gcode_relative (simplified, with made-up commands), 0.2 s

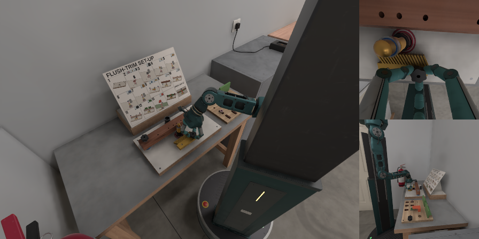R 30 330 45, 0 0 -100, 55 -83 0, 25, tips 0 -22 151, 17 10 151, -18 11 151. Base. Camera -474 179 709, 63 28 -72, 36 -93 -5

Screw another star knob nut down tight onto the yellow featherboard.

G91 G1 X0.0 Y0.0 Z0.0 A0.0 B0.0 C0.0 S9.8
M100 (thumb) 0.0 -5.3 4.2
M100 (index) 5.9 4.4 6.6
M100 (middle) -5.8 2.9 5.9
